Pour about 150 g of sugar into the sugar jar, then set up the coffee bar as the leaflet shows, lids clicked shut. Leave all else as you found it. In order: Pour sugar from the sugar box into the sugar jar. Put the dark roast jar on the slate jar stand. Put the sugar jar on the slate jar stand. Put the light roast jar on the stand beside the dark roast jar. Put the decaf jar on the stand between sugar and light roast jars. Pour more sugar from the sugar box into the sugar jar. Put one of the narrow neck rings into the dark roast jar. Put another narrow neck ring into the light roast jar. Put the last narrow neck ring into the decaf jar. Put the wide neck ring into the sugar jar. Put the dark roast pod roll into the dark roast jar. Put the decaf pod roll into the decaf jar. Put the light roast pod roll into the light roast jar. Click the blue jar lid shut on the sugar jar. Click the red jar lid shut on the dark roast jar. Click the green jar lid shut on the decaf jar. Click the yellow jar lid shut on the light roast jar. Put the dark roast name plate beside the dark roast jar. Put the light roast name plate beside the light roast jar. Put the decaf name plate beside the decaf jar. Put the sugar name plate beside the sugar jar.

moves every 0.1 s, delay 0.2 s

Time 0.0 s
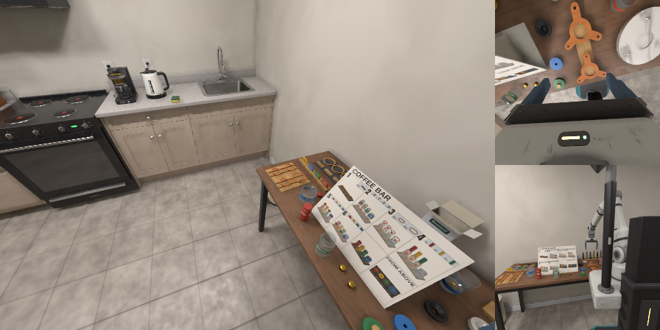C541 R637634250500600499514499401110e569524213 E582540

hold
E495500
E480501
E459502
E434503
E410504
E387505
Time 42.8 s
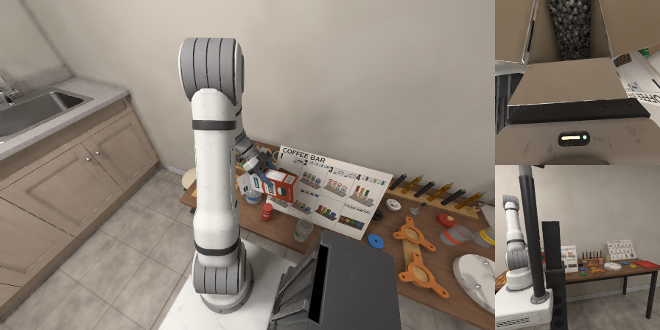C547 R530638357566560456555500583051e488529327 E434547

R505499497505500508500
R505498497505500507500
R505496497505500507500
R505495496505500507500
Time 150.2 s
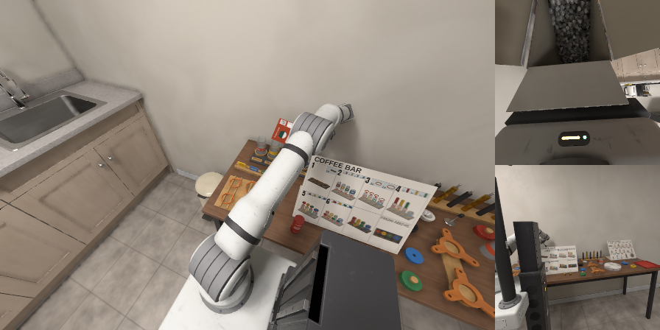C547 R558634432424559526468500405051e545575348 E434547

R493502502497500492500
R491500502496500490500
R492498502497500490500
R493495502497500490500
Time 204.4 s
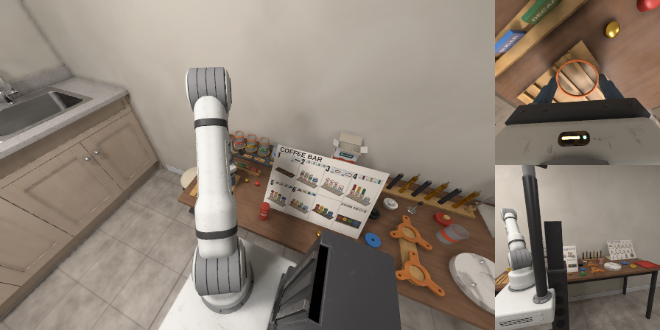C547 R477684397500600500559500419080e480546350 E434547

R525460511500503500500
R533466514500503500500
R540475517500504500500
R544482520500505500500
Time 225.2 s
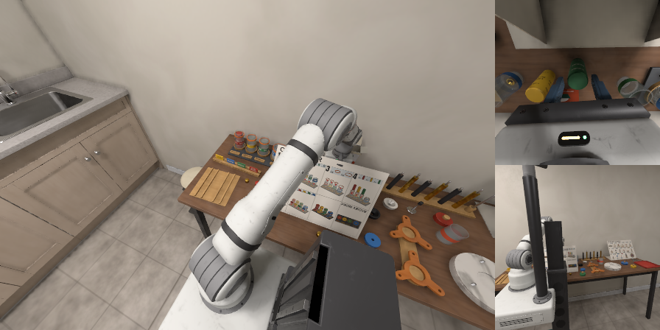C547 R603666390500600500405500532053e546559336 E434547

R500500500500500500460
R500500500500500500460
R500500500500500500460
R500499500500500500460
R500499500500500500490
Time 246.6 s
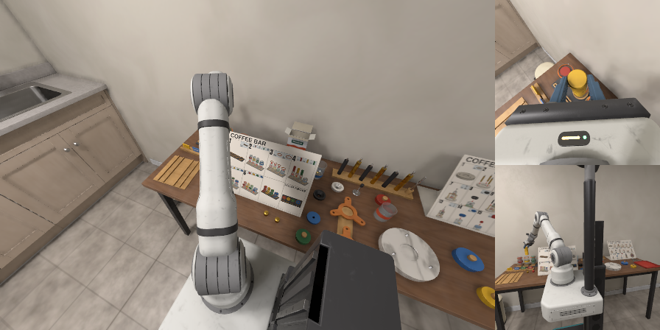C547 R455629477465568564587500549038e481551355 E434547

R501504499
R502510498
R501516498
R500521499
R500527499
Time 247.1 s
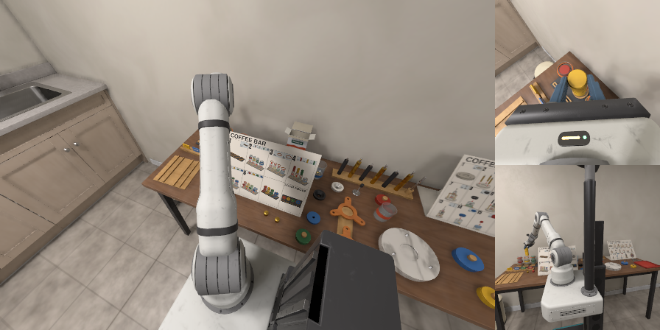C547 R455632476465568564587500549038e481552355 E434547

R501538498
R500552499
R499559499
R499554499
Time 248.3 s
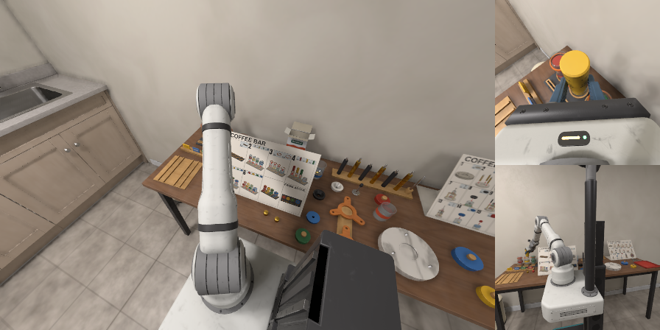C547 R455647478463564567587499548038e481559363 E434547

R498492498
R498484499
R500478500
R500478500
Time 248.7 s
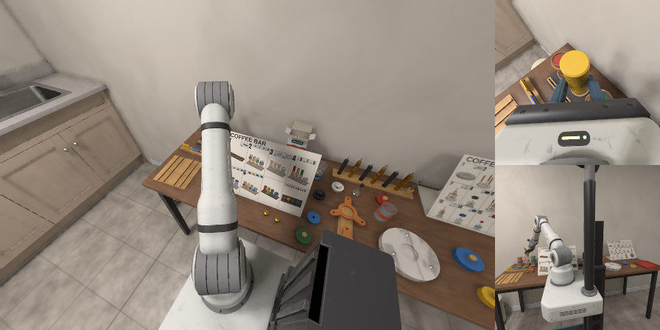C547 R455645476464568564587500549038e481558360 E434547

R500479500
R500479501
R500479501
R500481500
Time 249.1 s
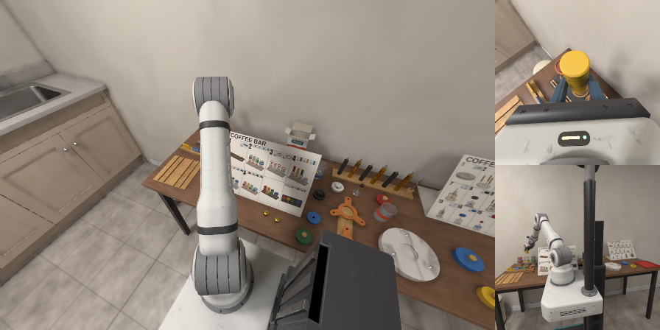C547 R455636476465568564587500549038e481554357 E434547

R500484500
R500490500
hold
hold
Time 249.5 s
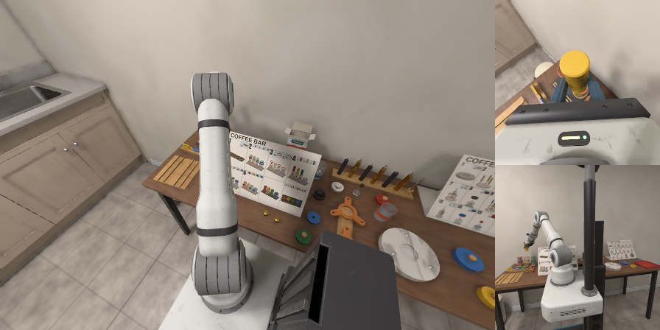C547 R455629476465568564587500549038e481551355 E434547

R492492495500498501500
R482484488500496501500
R474481476500493500500
R469484466500489499500
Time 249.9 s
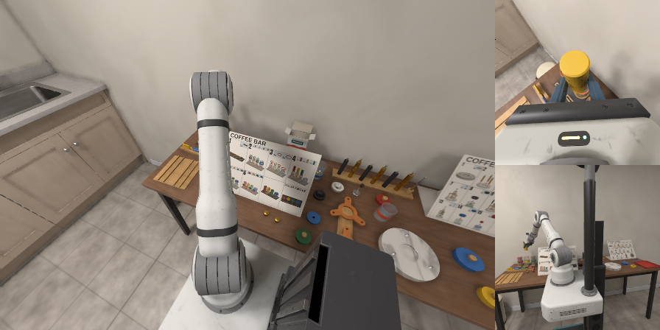C547 R454628475464568563587500550038e481550354 E434547

R471494458500487499500
R474504453499486500500
R477511451499486500500
R479515450499485500500
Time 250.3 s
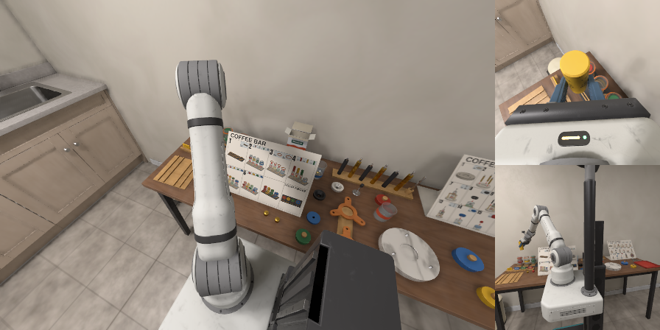C547 R440622460454568557577499563038e478542345 E434547

R480517449499485499500
R482517449499486499500
R484519449499486500500
R487522450499486500500
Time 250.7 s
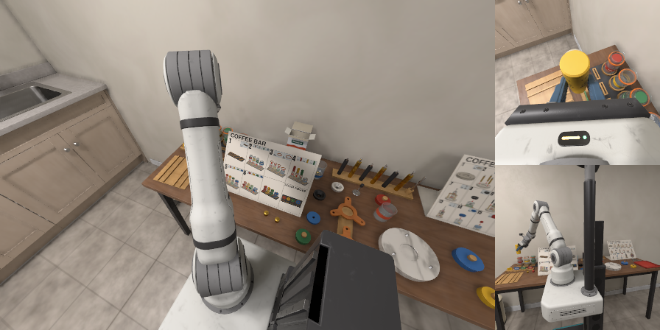C547 R431628438444569545562499578038e477536337 E434547

R491526451499486500500
R494528451499487499500
R498531453499488499500
R502533455499488500500
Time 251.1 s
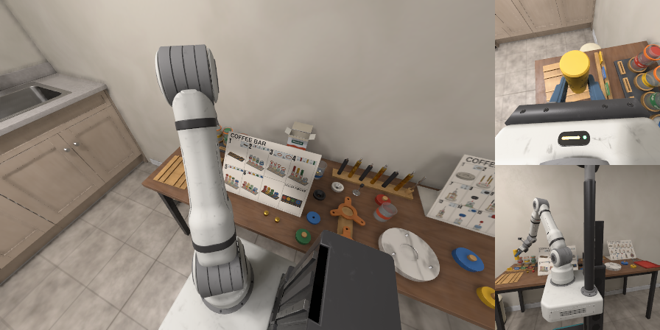C547 R426638417436569533545500589038e476533333 E434547

R506535457499489500500
R508536459499490500500
R508537461499490500500
R507537465499491500500
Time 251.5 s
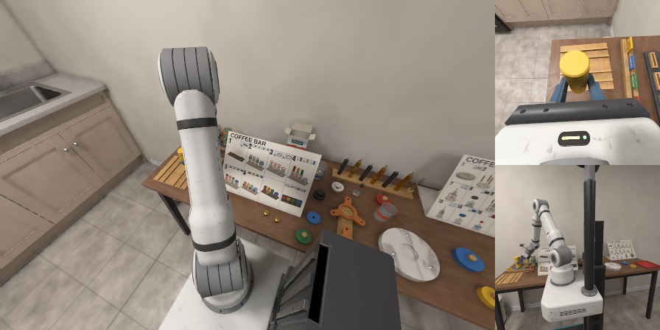C547 R427653398432570522530500595038e476534335 E434547

R505537475500494500500
R503535485500497500500
R502530494
R501523498
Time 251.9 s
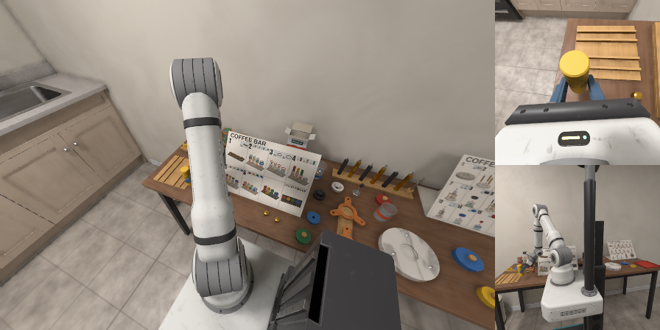C547 R430667386430570514520500598038e476540344 E434547

R500516499
R500510500
R500505500
hold
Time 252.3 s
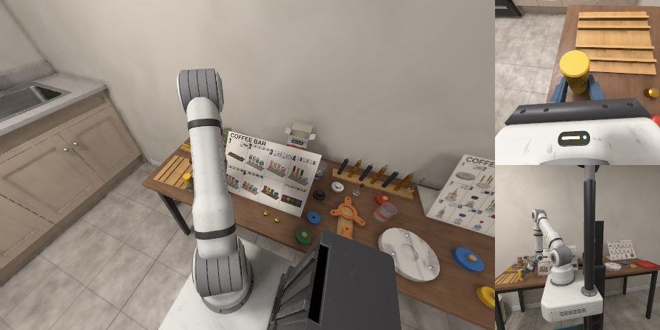C547 R430678384429570514519500598038e475548351 E434547

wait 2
R501501500
R500502500500499500517
R500502500
hold
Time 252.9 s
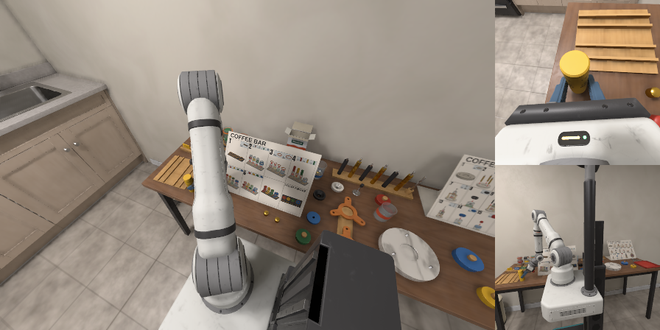C547 R430679384430570514519500598038e475549352 E434547

R500501500
hold
hold
hold
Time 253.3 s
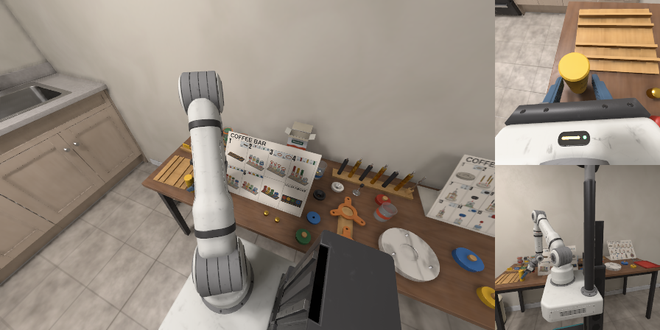C547 R430680384429570513519500598055e475550353 E434547

hold
R500494500499503496500
R500489500499506493500
R499484500498509490500
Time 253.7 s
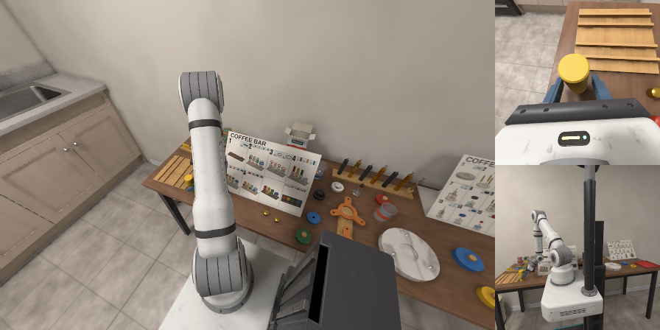C547 R430680384429570513519500598055e475550353 E434547

R499483500497510489500
R499482500496510488500
R500482501496509488500
R500483502497508490500
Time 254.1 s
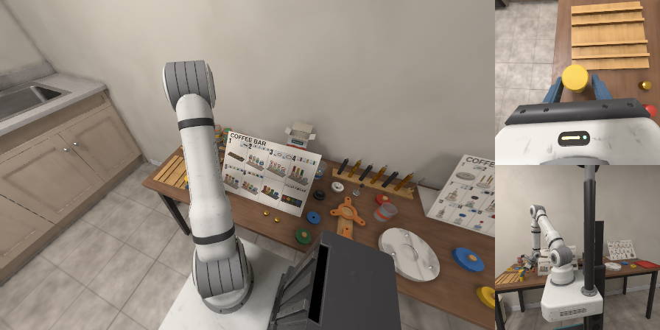C547 R430674384441579519530500595055e471541343 E434547

R500486501497507492500
R500492501498505496500
hold
R500500500500500500500
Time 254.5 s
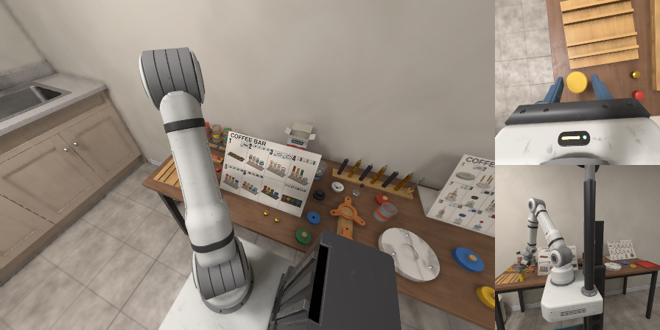C547 R430667384456588520541500591055e469533332 E434547

hold
hold
hold
R502500498
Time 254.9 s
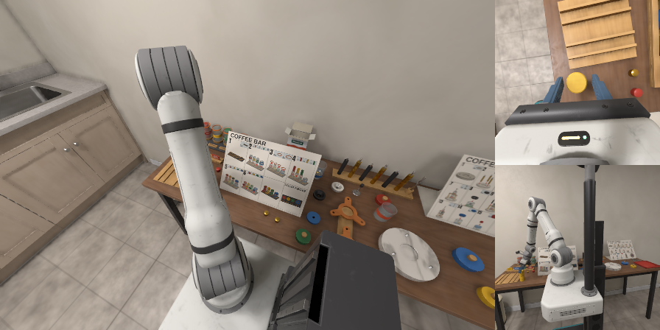C547 R430666385457588520543500590055e468533332 E434547

R504499496500500500460
R503498497500500500460
R501499499500500500460
R500500500500500500460
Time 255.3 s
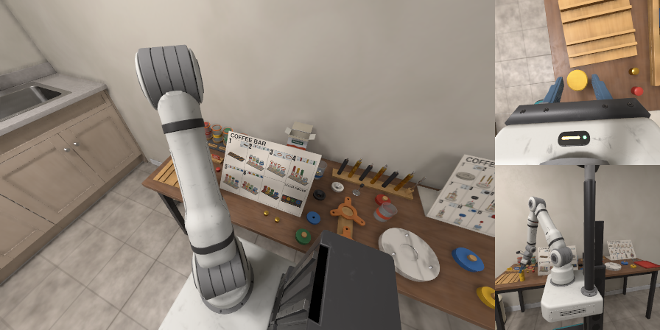C547 R430666384457588520543500590055e469532331 E434547

R500500500500500500461
hold
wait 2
R500488502
R500474505500501500500
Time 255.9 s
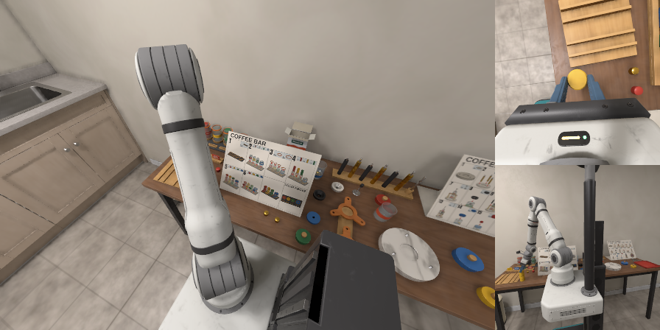C547 R431666383457588520543500590038e469532331 E434547

R502461513501504500500
R504456524501506500500
R507462537500509501500
R509471546500512501500
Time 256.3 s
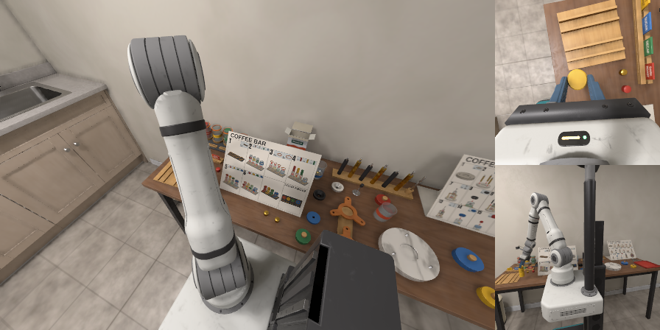C547 R431654387458588522546500589038e472528324 E434547

R510480552500513500500
R511485554500514500500
R512487555501514500500
R512487555501514501500
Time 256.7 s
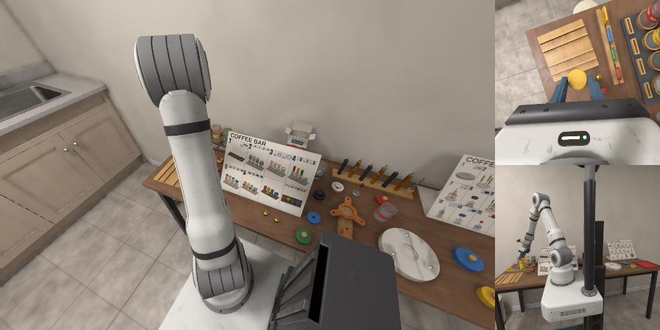C547 R436642407463589528560500580038e474527324 E434547

R511487555501514501500
R511488555501515500500
R511488555500514500500
R511487554500514501500
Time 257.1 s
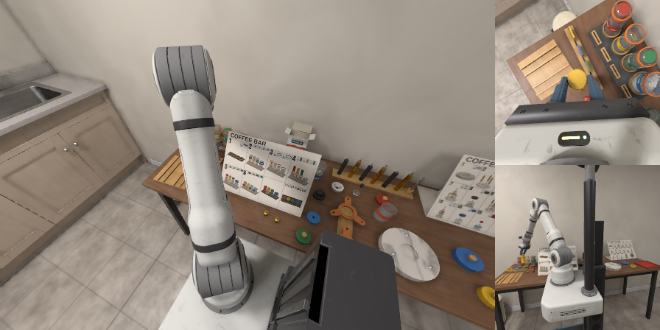C547 R441637431469588535576500565038e475533333 E434547

R512487554501514501500
R512488554501514500500
R511488554501514500500
R511488553501514500500
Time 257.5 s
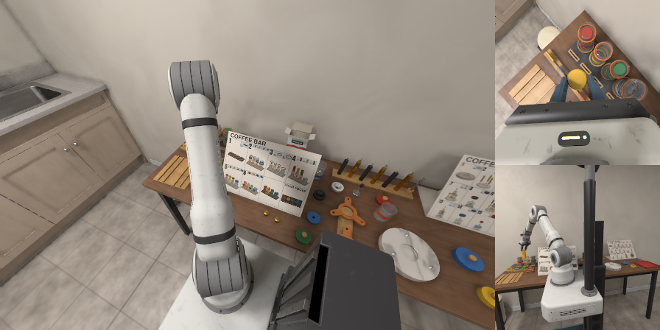C547 R446631454477588541588500548038e474542345 E434547

R511490549501513500500
R509495542501511500500
R506504528501507500500
R503511514501503500500
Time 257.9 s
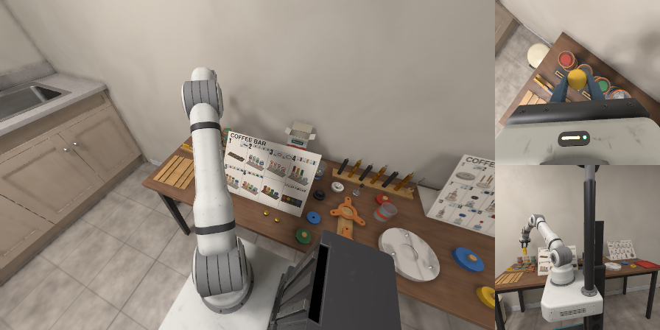C547 R451627474486589544595500531038e473556358 E434547

R501508505
R500502501500501500500
R500499499
hold
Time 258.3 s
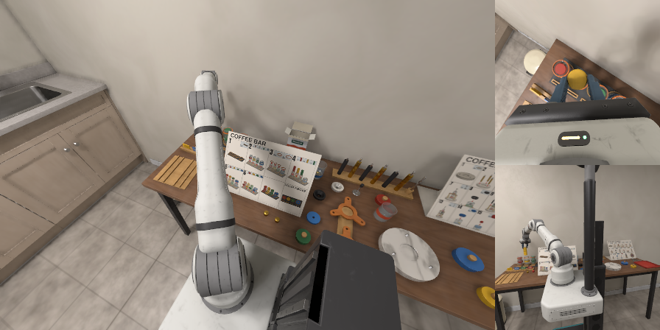C547 R453630482489588546597500525038e473566364 E434547

R501500499
R503504497
R505508495
R504512496
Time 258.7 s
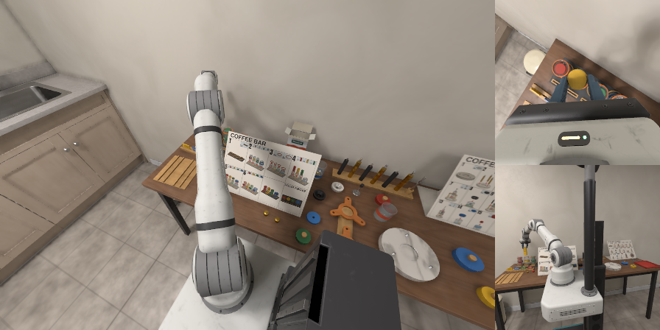C547 R453630482489588546597500524038e473565364 E434547

R502517498
R500526499
R500533500
R500535500
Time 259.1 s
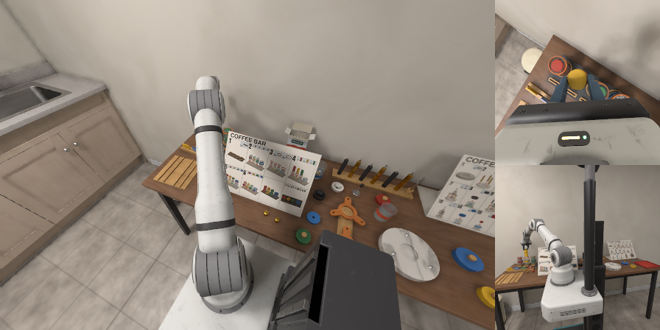C547 R454637480489588546597500524038e474565364 E434547

R500534500
R500526499
R500518499
R500508499
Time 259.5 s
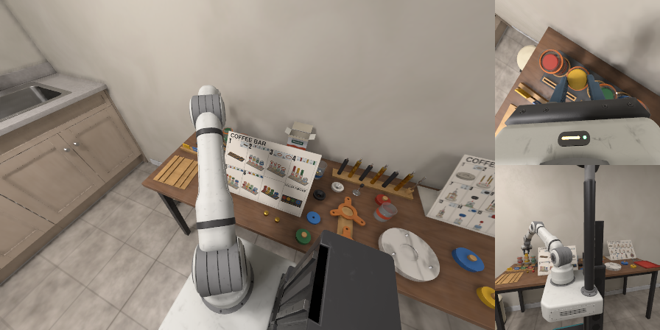C547 R454652480489588545597500524038e473570367 E434547

hold
R500500500
hold
R501500500500500500512
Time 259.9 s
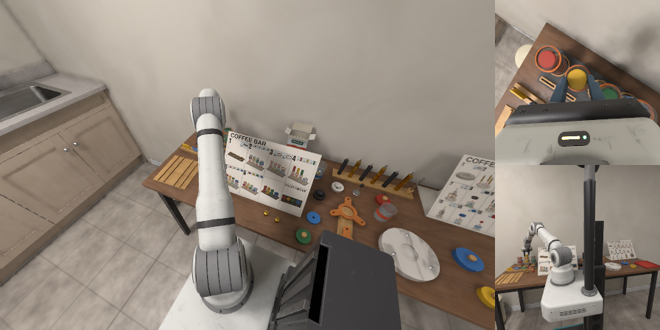C547 R454655480489588546597500524038e473571368 E434547

hold
hold
hold
hold
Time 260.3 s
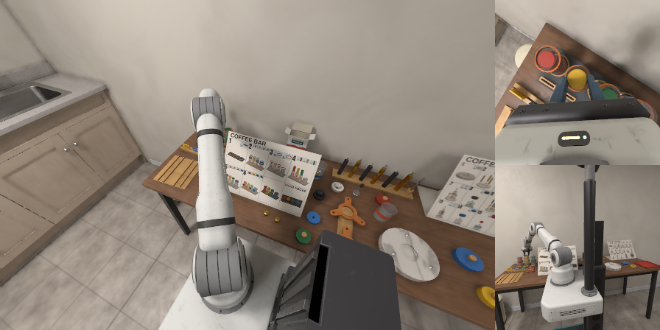C547 R454656480489588546597500524042e473572368 E434547

hold
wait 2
R500491500
R500481500
R500471500
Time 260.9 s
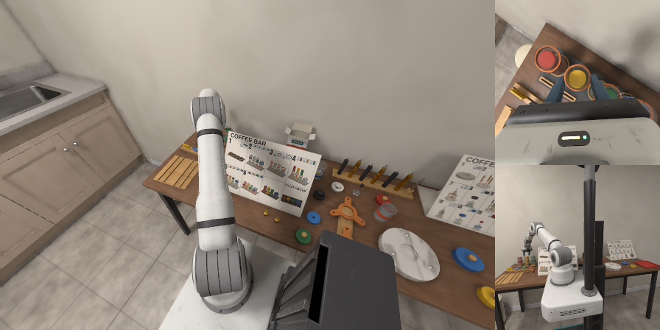C547 R454655480489588545597500524050e473572368 E434547

R500467500
R500468500
R499471500
R499478500
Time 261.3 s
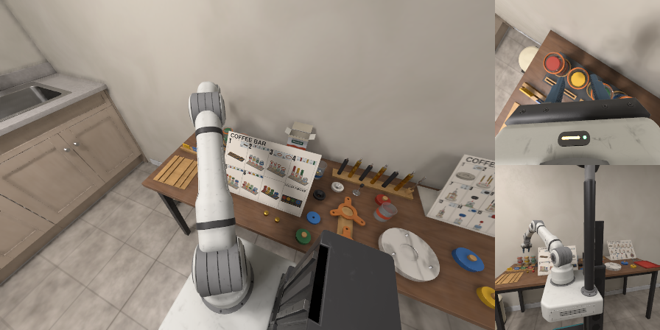C547 R454643480489588546597500524050e473567365 E434547

R500485500
R500492500
hold
R500500500
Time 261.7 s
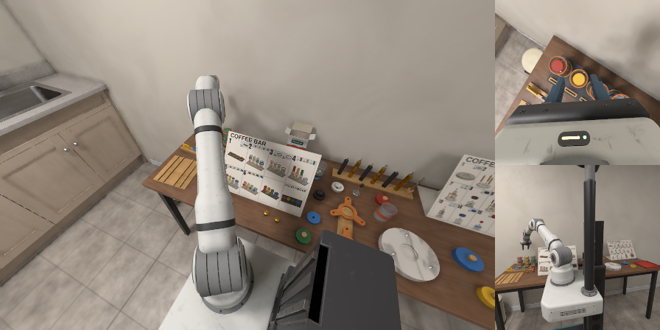C547 R454634480489588546597500524050e474564364 E434547

hold
hold
B496500500
B488500500
B479500500
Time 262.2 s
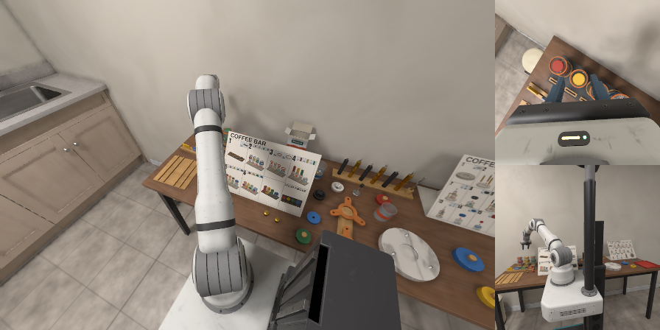C547 R454634480489588546597500524050e474564364 E434547

B471500500
B464500500
B458500500
R501499500 B452500500
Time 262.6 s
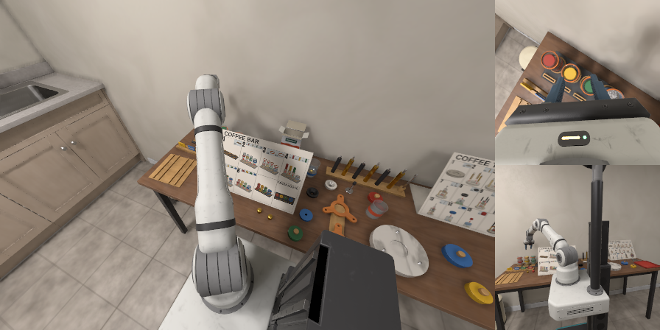C547 R454634480489588546597500524050e472564364 E434547

B447500500
B443500500
B441500500
B440500500
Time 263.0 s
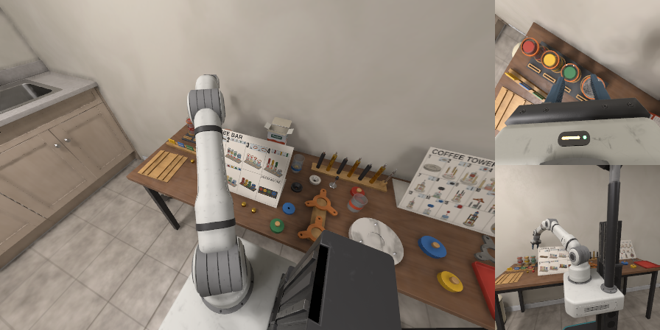C547 R454634480489588546597500524050e474564364 E434547

B440500500
B442500500
B446500500
B451500500
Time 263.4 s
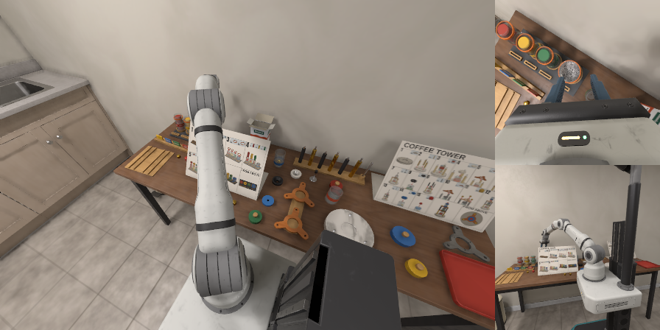C547 R454634480489588546597500524050e471564365 E434547

B456500500
B462500500
B470500500
B479500500
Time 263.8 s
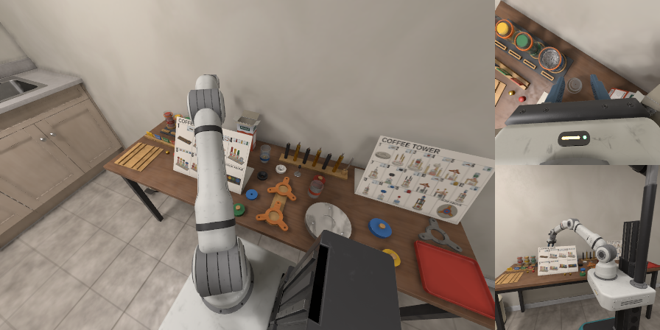C547 R454634480489588546597500524050e472564365 E434547

B487500500
hold
hold
hold
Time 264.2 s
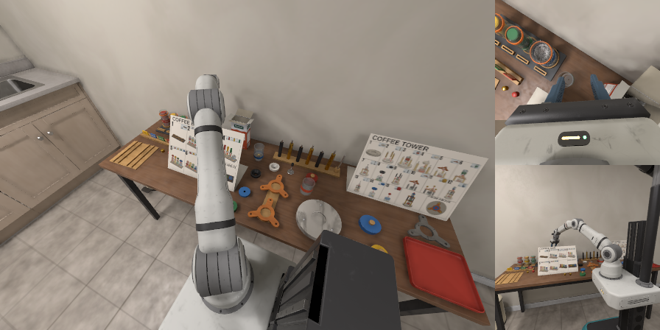C547 R454634480489588546597500524050e473564364 E434547

hold
R502487499
R505476496500501500500
R516471487499504501500
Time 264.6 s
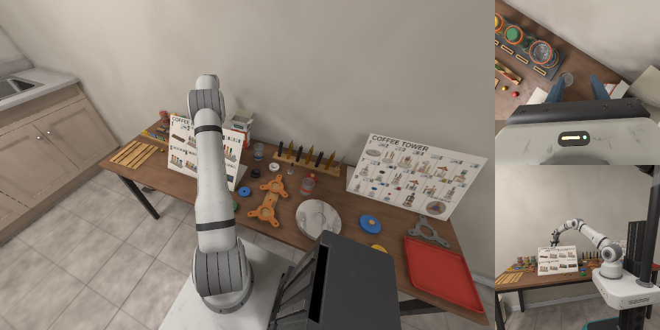C547 R454634480489588545597500524050e474564364 E434547

R528474477499508501488
R538487471499510501500
R542501467498511501500
R543510466498511501500
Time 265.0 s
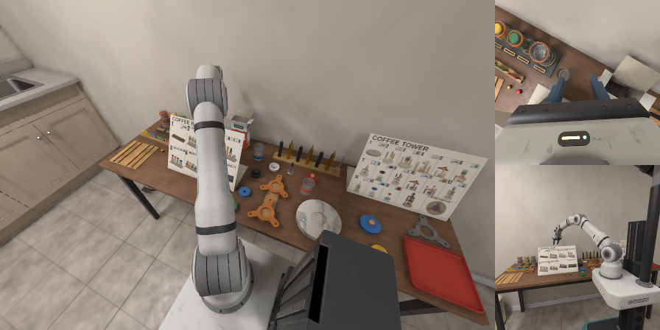C547 R463623473492588546599501516044e477555358 E434547

R543510466498512501500
R544509465498512501500
R543510465498511500500
R543511465498511500500
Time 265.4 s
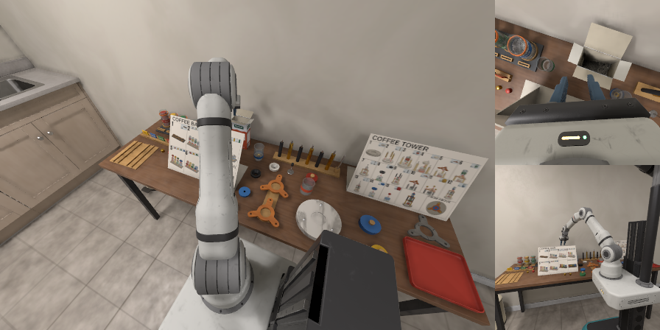C547 R481626459498589545600503499038e484543347 E434547

R543510465498512501500
R543510466498512501500
R543510466498511501500
R543510466498511501500
